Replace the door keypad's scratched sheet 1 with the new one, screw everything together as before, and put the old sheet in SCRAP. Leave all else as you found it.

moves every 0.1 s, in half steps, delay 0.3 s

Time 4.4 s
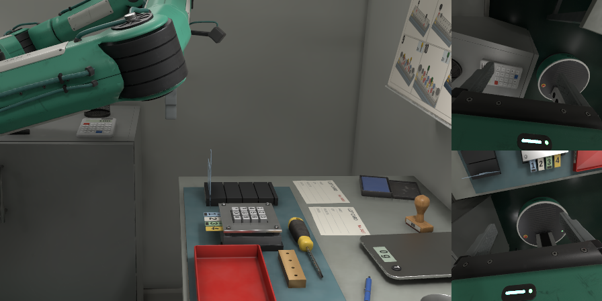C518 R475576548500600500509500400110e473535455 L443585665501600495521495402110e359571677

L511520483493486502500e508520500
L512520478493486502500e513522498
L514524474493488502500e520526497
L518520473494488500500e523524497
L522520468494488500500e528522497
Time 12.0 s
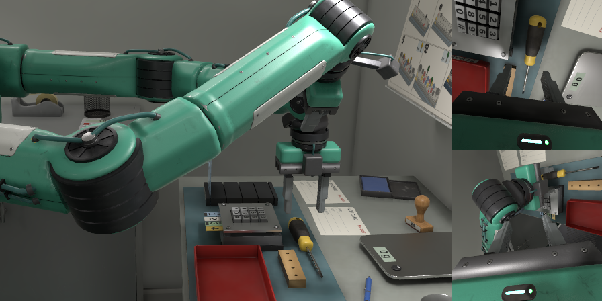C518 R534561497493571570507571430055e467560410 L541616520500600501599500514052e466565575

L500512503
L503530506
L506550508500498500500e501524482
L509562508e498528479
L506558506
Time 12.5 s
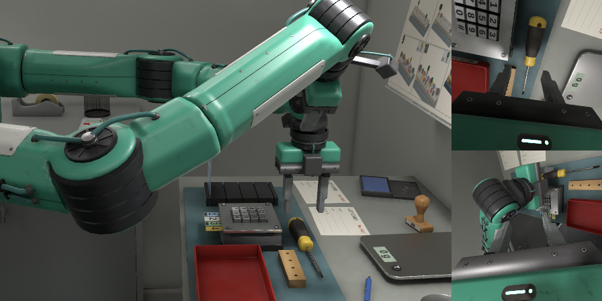C518 R534561497493571570507571430055e467560409 L541617520500600501599499514052e466566575

L502550504
L497538503
L497528503
L496516502
hold
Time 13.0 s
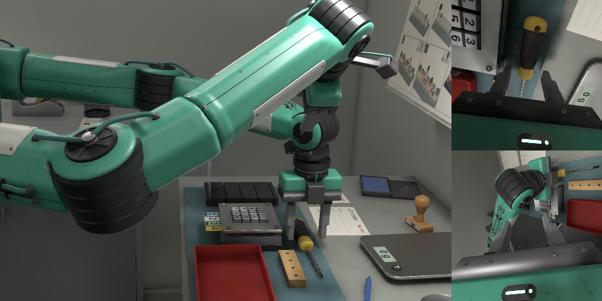C518 R534561497493571570507571430055e467560409 L543633521500600501599500515052e465573573

hold
hold
L497496503499500501460
L497496503499500501460
L497498500500500500460
L497498500500500500468
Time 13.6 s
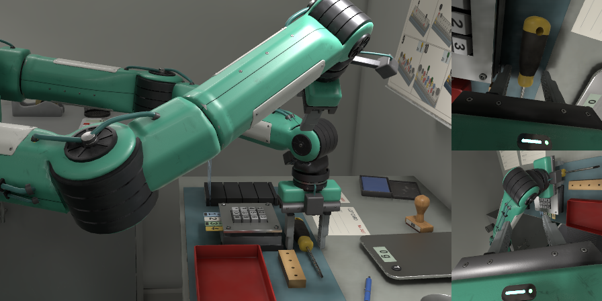C518 R534561497493571570507571430055e467560409 L543636521500600501599500515052e465575573

hold
hold
hold
hold
L497480503
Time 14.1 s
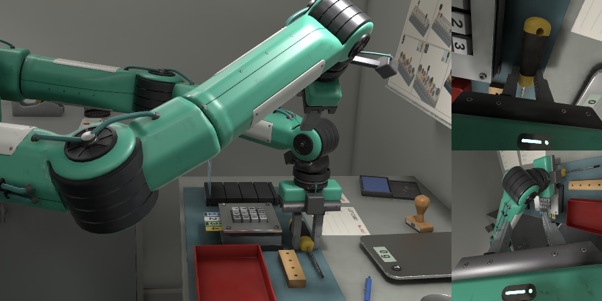C518 R534561497493571570507571430055e467560409 L543636521499600500599500515027e465575572

L497456503499502499500
L496426504499508499500
L493408507500518500500
L492412514501540501500e502452507
L488428519501560501500e500462517
L488446522500572500500e499472524
L488456524499578501500e498480526
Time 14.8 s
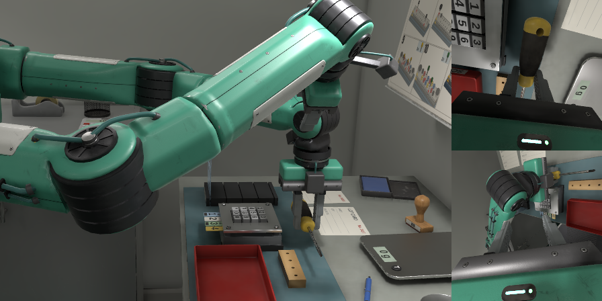C518 R534561497493571570507571430055e467560409 L542621522500600500600500505027e466566576

R497498503 L486460526500580503500e498482523
L488458524501582501500e496482521
L486460523500582500500e496484524
L486464523499580499500e498488526
L488462522497580494500e495488537
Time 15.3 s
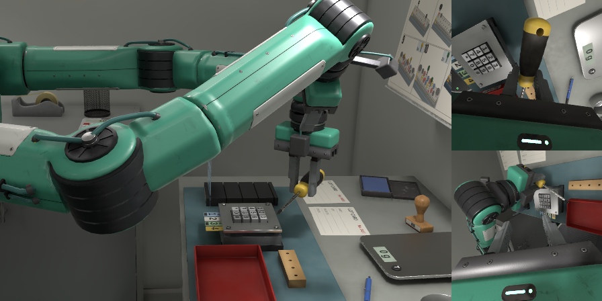C518 R534561497493571570507571430055e467559409 L540608528500600500581500441027e465559584

L489466520496580490500e495490540
L491468519491580486500
L492472517488578483500
L495470514485576478500
L493474510482576475500
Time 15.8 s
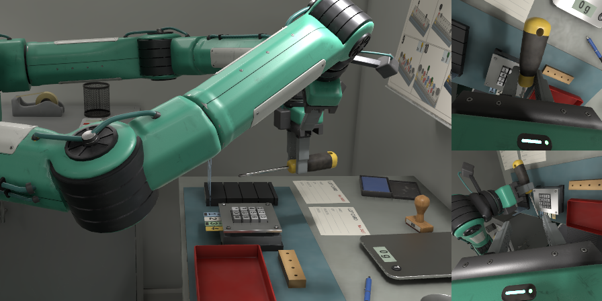C518 R534561497493571570507571430055e468560410 L537599533506600497520495402027e463556596

L493478507478574474500e483526561
R497498503 L493478507477572472500e482530560
R499498516e507498515 L492478506475570471500e480536556
R499498530 L490478504474570469500e480540547
R498500542 L490482504472570471500
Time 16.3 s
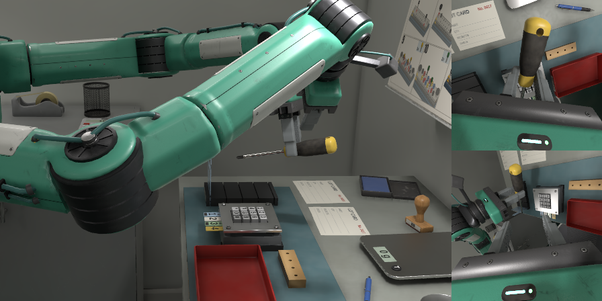C518 R534561497493571570507571430055e468560410 L536593535518595476458485411027e460560610

R500494547 L492474506472570471500
R498496548 L487478505475564471500
R498496548 L487482505480556475500
R498496542 L490488504484542482500
R498498534 L493490502490528488500
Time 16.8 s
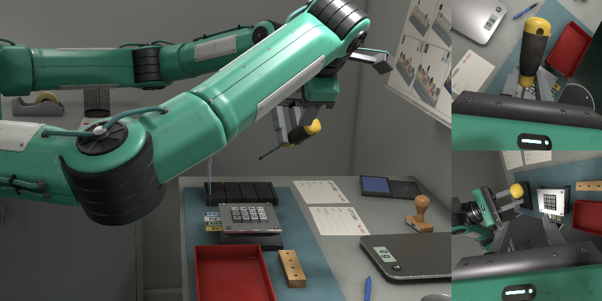C518 R534561506493571570507571429055e470559416 L534587537515579441408490463027e454572623

R499498518 L494494500
L496494499499504499500
hold
hold
hold
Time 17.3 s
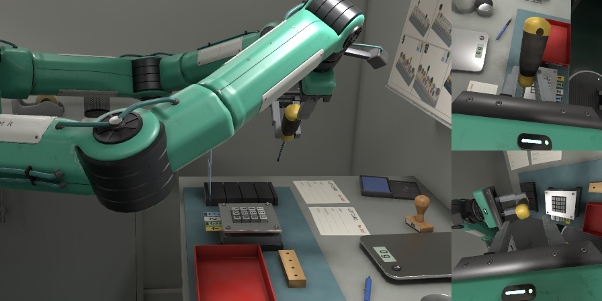C518 R535561514493571570507571429055e472559421 L533585538507571430401500490027e454576622

hold
hold
L497498497
hold
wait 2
R495508514497500500500
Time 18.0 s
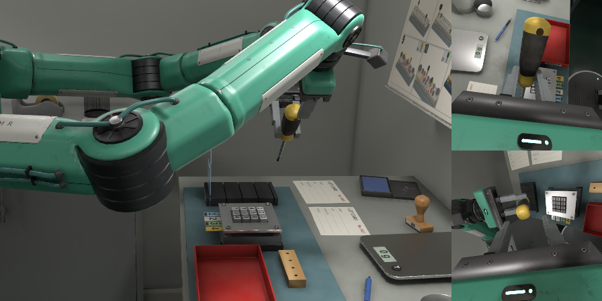C518 R535561514493571570507571430055e472559421 L533585537507571430400500490027e454576622

R492518531496500499500
R491532553493500499500
R490542562492500500500
R490548562
R491546553
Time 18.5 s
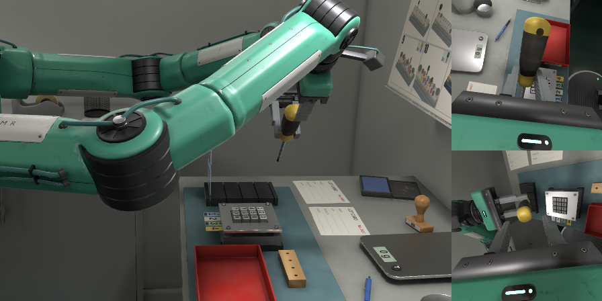C518 R534565520494573568507569428055e473559425 L533585537507571430400500490027e454576622

R492540537499500499500 L497498500
R494528527
R496514513
R496504504
hold
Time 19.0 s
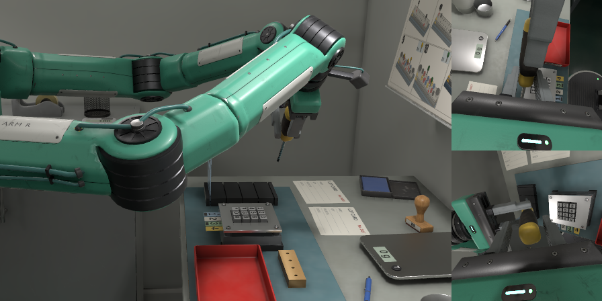C518 R533576533493575566507566425055e475563432 L533585538507571430400500490027e454576622

hold
R499498499
hold
R497498500500500500460
R497498500500500500460
R497498500500500500460
R496496502500500500490
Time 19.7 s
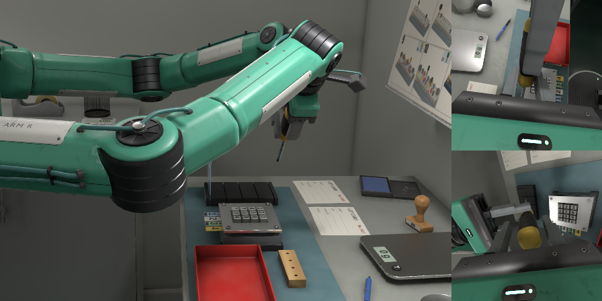C518 R533577533494575566507566425053e475564432 L533585538507571430400500490027e454576622

R496496502500500500490
R497496500501500499490
hold
hold
hold
hold
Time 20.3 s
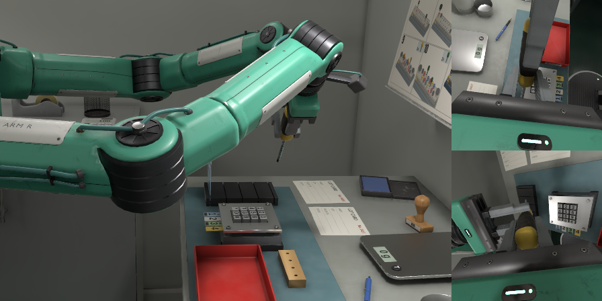C518 R533577533494575566507566425029e475564432 L533584538507571430400500490026e454576622

L497500497500500500526
hold
hold
R497498500
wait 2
L497490506
L496478518
L493470543
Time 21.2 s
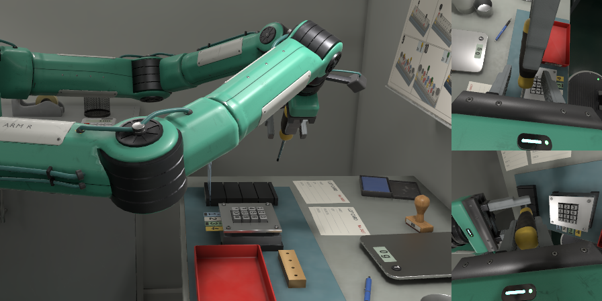C518 R533577533494575566507566426029e475564432 L533585537507571430400500490052e454576622

L486468570e481482537
R497498500497504503500 L478482590
R497496503493512507500 L473508598
R496496507489526514500 L471532600
R495496511484542520500 L471538597
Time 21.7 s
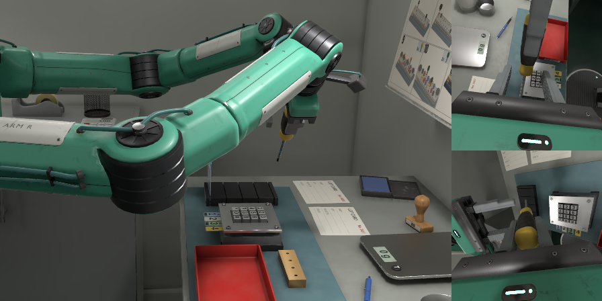C518 R533577533494575566507566426029e475563432 L531579548507571430400500490052e450573630

R492496512477556527500 L471538594e452522553
R489492514470568535500e502442538 L470536590e456516549
R488492516468578539500e501436551 L475530576e461514538
R488490516470584537500 L481522554
R488494513471588536500 L489514529
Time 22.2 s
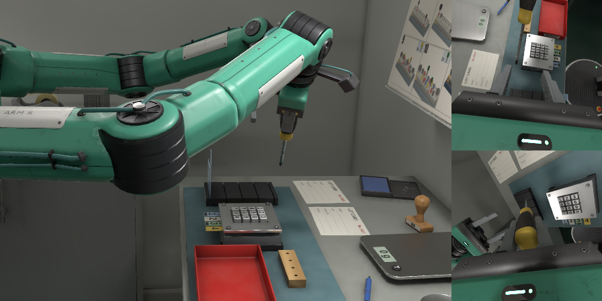C518 R532577536500582557475555421029e475557434 L525587571507571430401500490052e439579643

R488494513474590533500 L495504509
R486494514478590529500 L497498500
R486494514481592523500
R486494514481594517500
R489494514481596515500
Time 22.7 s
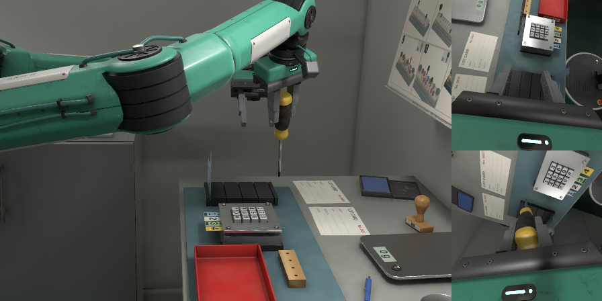C518 R529575541503596529408514463029e475541451 L521592584507571430400500490052e432581650

R489494514482594513500
R488496513483592512500
R488504513486584509500
R488514510487572507500
R492526506492552506500
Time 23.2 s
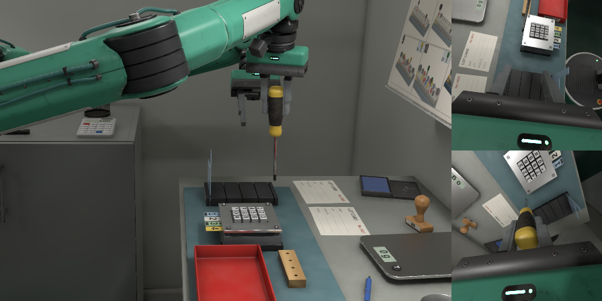C518 R526575545503600509410499544029e472534465 L521592584507571430400500490052e432581650

R494534500494528503500
R496530499
R497514497500502500500
hold
hold
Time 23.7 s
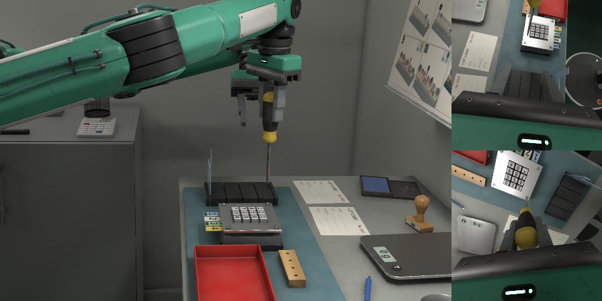C518 R524580547500600500440500580029e471535471 L521592584507571430400500490052e432581650

hold
hold
hold
R497498494 L498498496
hold
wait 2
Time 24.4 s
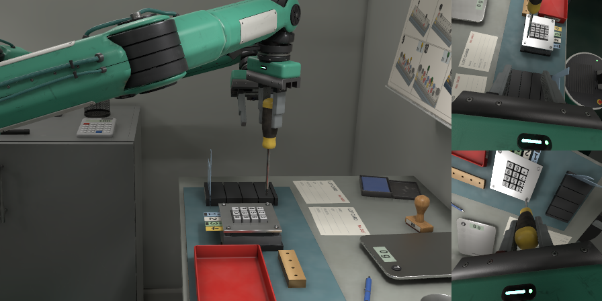C518 R524582547500600500441500581029e472536471 L521592584507571430400500490052e432581650

hold
R497496497500546500500
R497496497500592500500
R497498497501612499500e496488507
R497498497500612497500
R498496496499614499500
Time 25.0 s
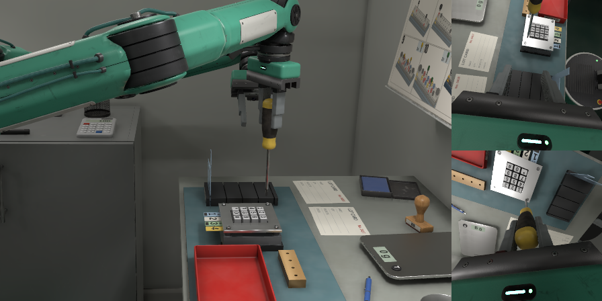C518 R524582547500600500460500592029e471535471 L521592584507571430400500490052e432581650

R499496499500614500500
R499498499500614500500
R497498497500614500500
R497498497499614499500
R497496497499614499500
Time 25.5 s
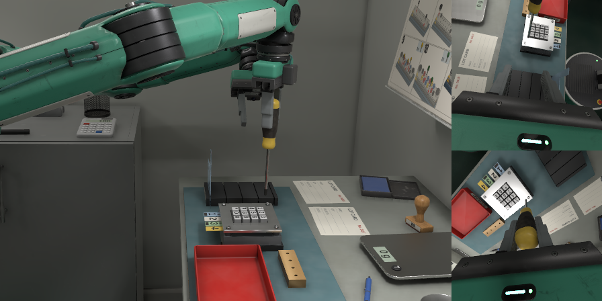C518 R524582547500600500558500582029e470532471 L521592584507571430400500490052e433581650

R497496497500614497500
R497498497501606499500
R498498496500568500500
R498498496500526500500
hold
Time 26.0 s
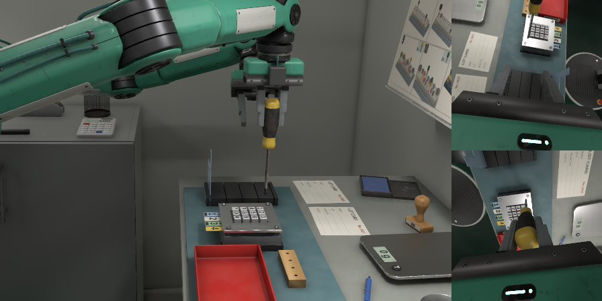C518 R524582547501600499600499493029e469528472 L521592584507571430400500490052e433581650

hold
R500514503500500500500
R504530507499500499500
R503532506
R499520501499492499500
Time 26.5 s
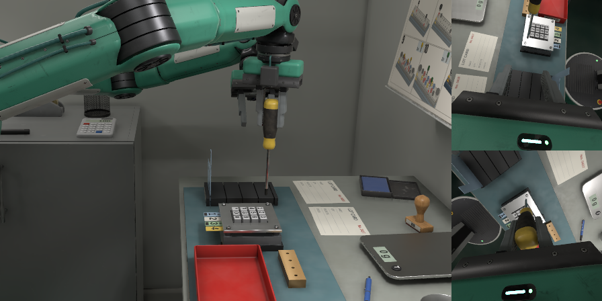C518 R524582547500600500596500473029e468528472 L521592584507571430400500490052e433581650

R497508497500452500500
R497506497501408501500
R500504497501382501500
R499504499501378501500e506516500 L500498497
R499504499500378500500
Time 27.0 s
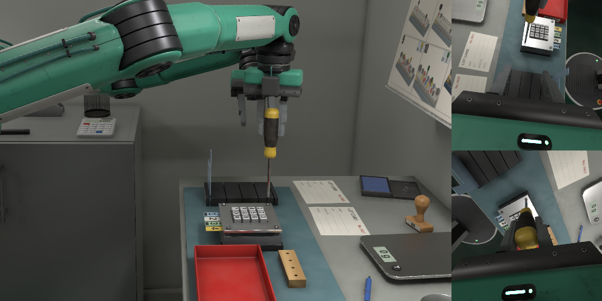C518 R525587548502600499600498495029e470532473 L521592584507571430400500490052e433581650

R499504499500376500500
R499504499500376500500
R499504499501376501500
R499504499503376500500
R499504499503378500500
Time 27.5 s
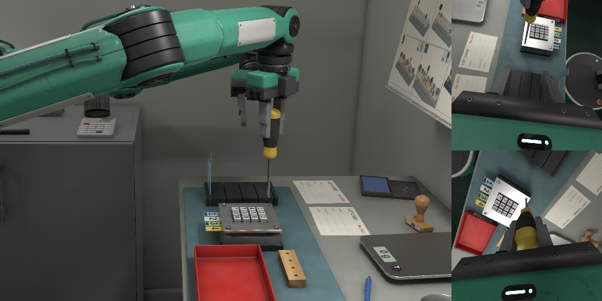C518 R525587549501600500550500587029e471535472 L521592584507571430400500490052e433581650

R499504499503378500500
R499504499501376501500
R499504499501376501500
R499504499503378500500
R497504497504378501500
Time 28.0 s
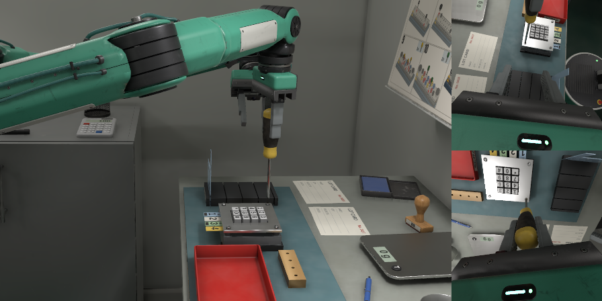C518 R525587548500600500446500584029e472539472 L521592584507571430400500490052e433581650

R497504497504376501500
R497504500501376501500
R497504500501376501500
R497504500501376501500
R497504497503376503500
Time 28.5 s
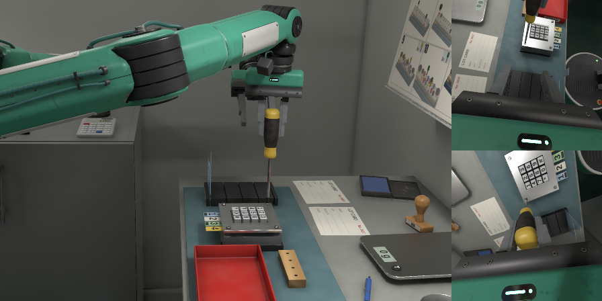C518 R525587548499600500400499500029e473541472 L521592584507571430400500490052e433581650

R497504497503378503500
R499504499501386501500e500506506
R497504500501426501500
R497504500501470501500
hold
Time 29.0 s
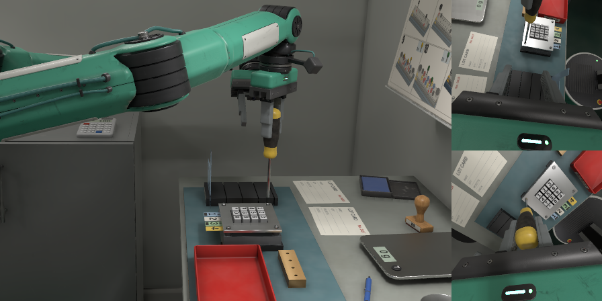C518 R525587548499600499455499411029e473543472 L521592584507571430400500490052e433581650

hold
R496496499
R496488499503508500500
R496486499503548500500
R497490497501592499500
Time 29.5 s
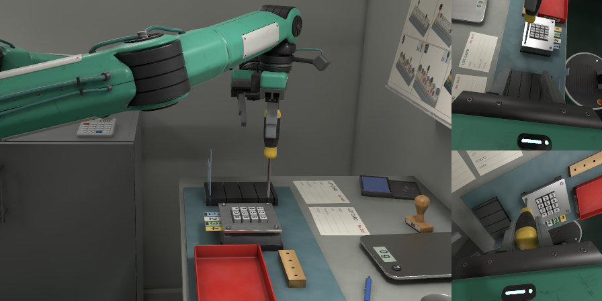C518 R525587548499600498486498401029e473543473 L521592584507571430400500490052e433581650

R497496497500616500500
R497496497500622500500
R497496497500622500500
R498496496500622497500
R499496499500622497500
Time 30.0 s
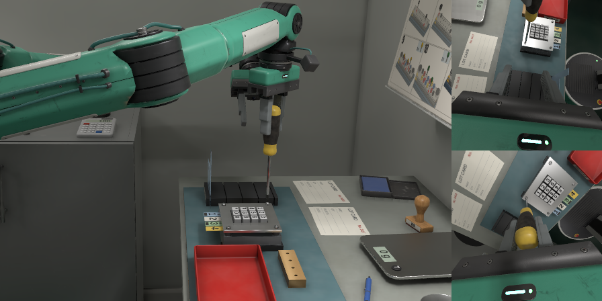C518 R525586549499600500428499430029e473542472 L521592584507571430400500490052e433581650

R499496499500622500500
R497498497500622500500
R497498497500622500500
R497498497500622497500e496488504
R500496497500622497500
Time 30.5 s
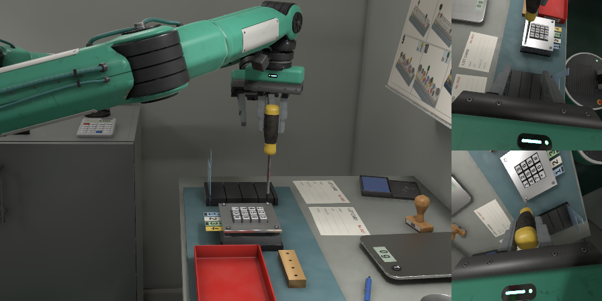C518 R525585549499600501410499543029e472539472 L521592584507571430400500490052e433581650

R498496496500622500500
R497498497500622500500
R497498497500622500500
R499496499499622499500
R498496496499622499500
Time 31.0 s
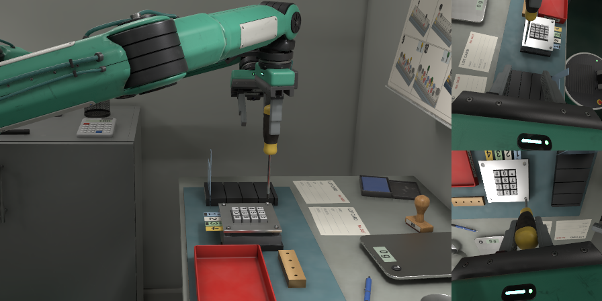C518 R525585548501600501487499599029e472536471 L521592584507571430400500490052e433581650

R497496497501620499500e495486511
R497498497501620499500
R497496497500622500500
R497498497500622500500
R499498499499614499500
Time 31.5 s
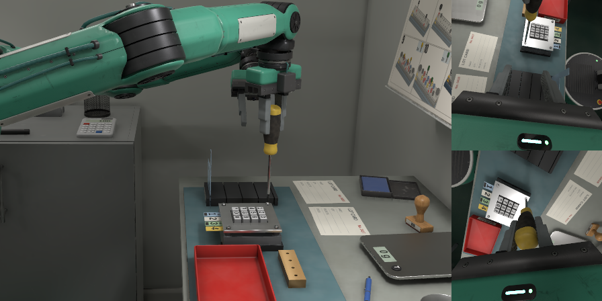C518 R525585548502600500588499548029e470532473 L521592584507571430400500490052e433581650

R497506497499574499500
R497512497
R498512496
hold
hold
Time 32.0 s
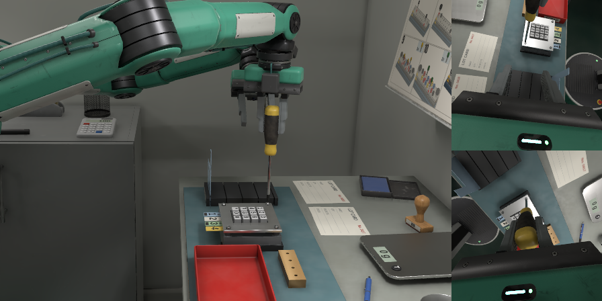C518 R525587549501600498596498473029e469530474 L521592584507571430400500490052e433581650

R497500497500452500500
R497500497501402501500
R497500497501378501500
R497500497501376501500
R499500499501378501500
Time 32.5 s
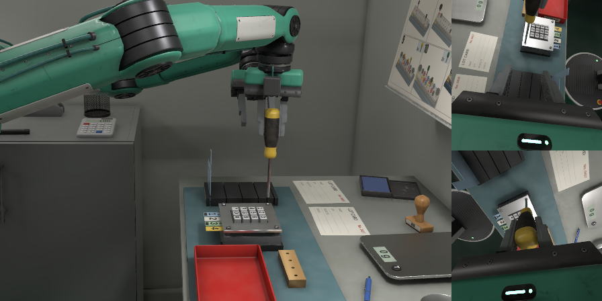C518 R525587548501600499600499505029e470532474 L521592584507571430400500490052e433581650

R499500499501378501500
R499500499501376501500
R496500499500376500500
R497500497503378500500
R497500497501378501500
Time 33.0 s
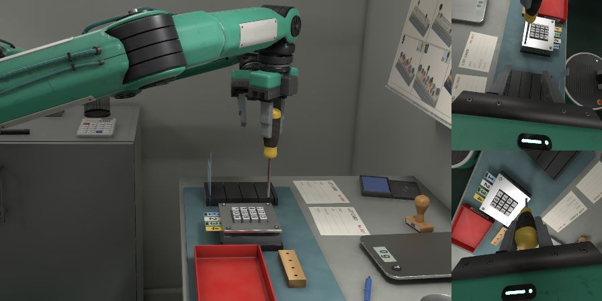C518 R525587548501600500540500592029e471536472 L521592584507571430400500490052e433581650

R499500499501378501500
R499500499501378501500
R499500499501376501500e500510506
R497500497503376500500
R496500499503378500500
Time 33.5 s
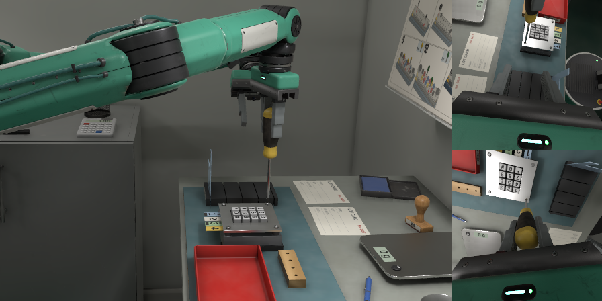C518 R525587548500600500437500577029e472539472 L521592584507571430400500490052e433581650

R499500499501378501500
R499500499501378501500
R499500499501378501500
R497500497501378501500
R499500499501378501500
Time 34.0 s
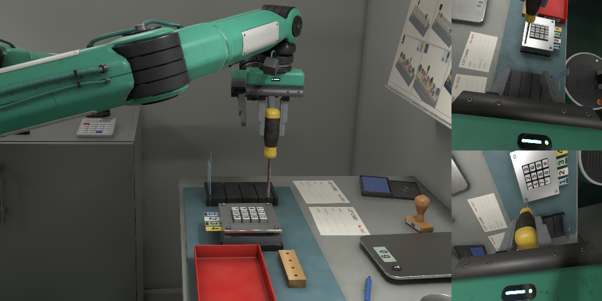C518 R525587548499600499403499478029e473541472 L521592584507571430400500490052e433581650

R499500499501378501500
R499498499501386501500
R496492499503426500500
R496484499503480500500
R496482499501544499500
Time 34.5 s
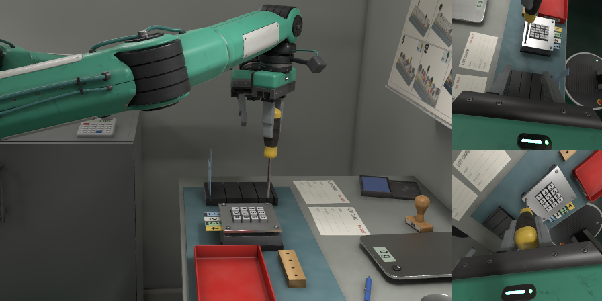C518 R525587548499600499465498406029e473543473 L521592584507571430400500490052e433581650

R497490497500594500500
R499496499500618500500
R500498497500622500500
R497498497500620497500
R497498497500620497500e497492503
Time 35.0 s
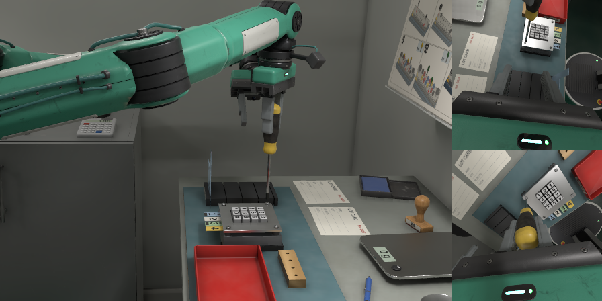C518 R525585548499600500436499423029e473542473 L521592584507571430400500490052e433581650

R497496497501622499500
R497496497500622500500
R497498497500622500500
R499498499500622500500
R499498499500622497500
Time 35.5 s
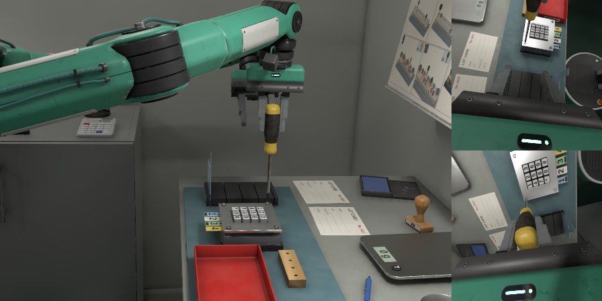C518 R525585548500600501402499522029e472539472 L521592584507571430400500490052e433581650

R497496497500622497500e496486507
R497496497500622500500
R498496496500622500500
R498498496500622500500
R497498497499622499500 L499498499
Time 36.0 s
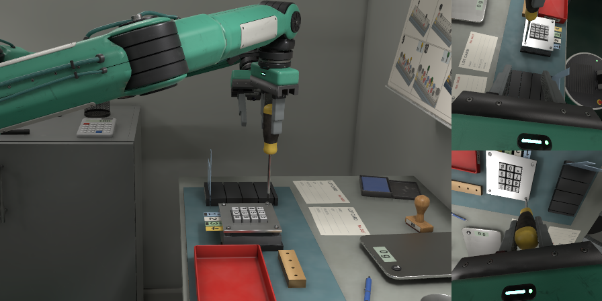C518 R525585549501600501476500597029e471536472 L521592584507571430400500490052e433581650

R497498497499622499500
R497498497500622497500
R497498497501622499500
R497496497501622499500
R499496499500620500500
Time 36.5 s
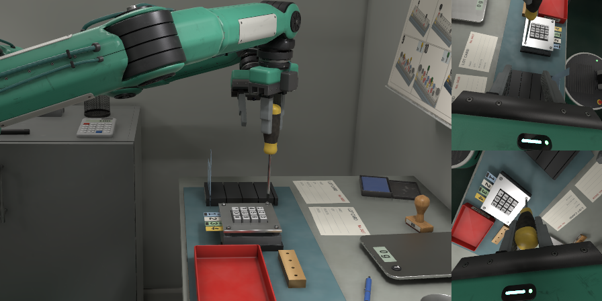C518 R525585548501600499576499565029e470533473 L521592584507571430400500490052e433581650

R499498499500612500500e492490517
R497508497500574500500
R496514496
hold
hold
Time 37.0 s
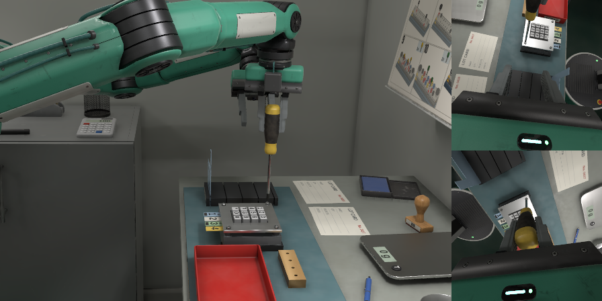C518 R526585549501600499598499478029e469530474 L521592584507571430400500490052e433581650

R499500499
hold
R499500499500492500500
R497500497501452501500
R497500497501408501500
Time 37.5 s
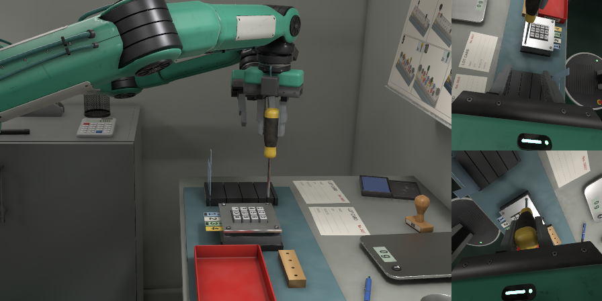C518 R525587548501600499596499473029e469530474 L521592584507571430400500490052e433581650

R497500497501382501500
R499500499501376501500
R499500499501378501500
R499500499501378501500
R497500497503376500500
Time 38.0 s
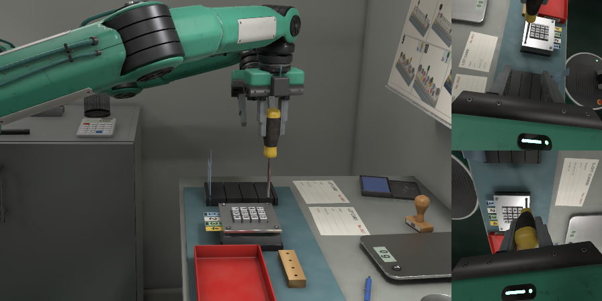C518 R525587548501600499588500548029e470533473 L521592584507571430400500490052e433581650

R497500497503378500500
R499500499501378501500
R499500499501378501500
R497500500501378501500
R496500499503376500500
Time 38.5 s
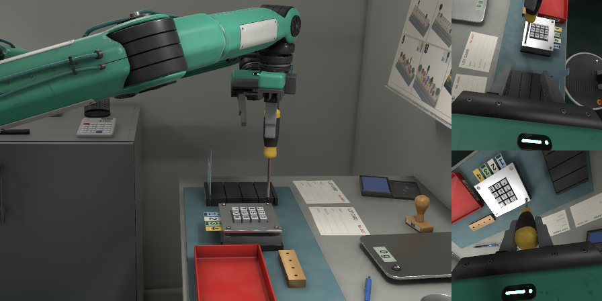C518 R525587548500600500497500600029e472537472 L521592584507571430400500490052e433581650

R497500497503376500500
R499500499501378501500
R499500499501378501500
R497500500501378501500
R497500497503378500500
